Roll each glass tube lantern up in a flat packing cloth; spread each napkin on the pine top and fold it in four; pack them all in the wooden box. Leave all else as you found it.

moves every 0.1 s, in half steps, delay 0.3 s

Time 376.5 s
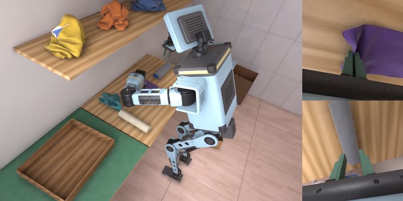C544 R556745646488599507415486551030e637705652 L504781554503600505553494585003e488714476

L515476525499498502500
L515476525
L513478524497500501500e504482533
Re502492501 L513478524
L513476524497500501500
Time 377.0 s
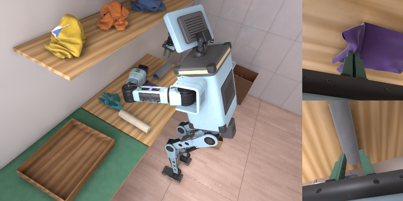C544 R556745646488599507415486551030e637705652 L508775561502600503553496585003e489712483

L513476524499500502500
L515476525499500502500
L513476524499500502500
L513480522497500501500
L511486516
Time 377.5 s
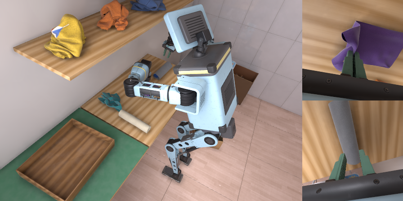C544 R556745646488599507415486551030e638704652 L512769567501600502553498585003e491708491

L505490510
L501494505
hold
hold
hold
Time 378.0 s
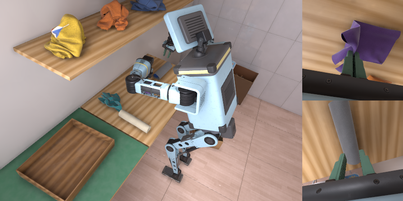C544 R556745646488599507415486551030e638704652 L515765572500600500553500585003e493706497

hold
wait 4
L502504504
L505508508
L508514514
L510518518
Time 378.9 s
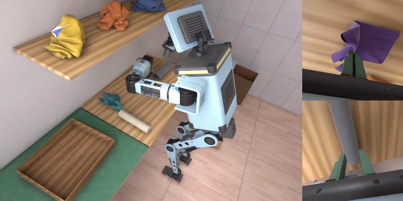C544 R556745646488599507415486551030e638704652 L515764572500600500553500585003e493706497

L513520522503500499500
L514522523
L514522523503500499500
L514522523
L514524523
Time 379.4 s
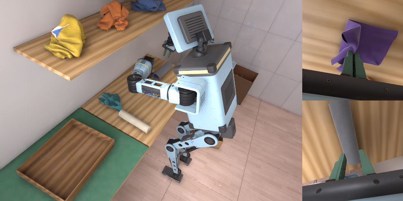C544 R556745646488599507415486551030e638704652 L517768576501600501553499585003e495708501

L513524522503500499500
L513522524
L512522523
L514522523501500498500
L513522522
